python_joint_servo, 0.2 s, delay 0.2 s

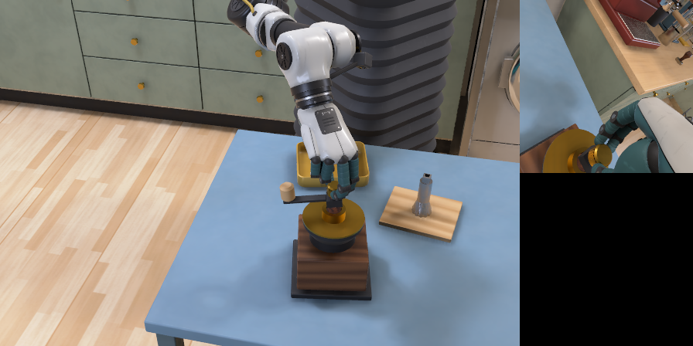R joints 18 47 86 41 -69 6, 507 -535 201, 0 -1 -100, 99 -17 0, 18, tips 14 30 124, 24 62 126, 6 63 125, -10 43 55, -22 42 51. Torso joints 425. Base. Camera 1186 -1091 902, -68 41 -61, 54 84 -3
arm.servo_j([0.321, 0.827, 1.501, 0.722, -1.197, 0.113])
arm.gripper.move(0.018)
arm.move_thumb(0.014, 0.030, 0.124)
arm.move_index(0.024, 0.062, 0.126)
arm.move_middle(0.006, 0.063, 0.125)
arm.move_ring(-0.010, 0.043, 0.055)
arm.move_little(-0.022, 0.042, 0.051)
torso.move(0.425)
base.move(0.000, 0.000, 0.000)

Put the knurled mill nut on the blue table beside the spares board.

arm.servo_j([0.340, 0.864, 1.465, 0.868, -1.190, -0.061])
arm.gripper.move(0.003)
arm.move_thumb(0.016, 0.043, 0.120)
arm.move_index(0.023, 0.054, 0.123)
arm.move_middle(0.005, 0.056, 0.122)
arm.move_ring(-0.010, 0.044, 0.055)
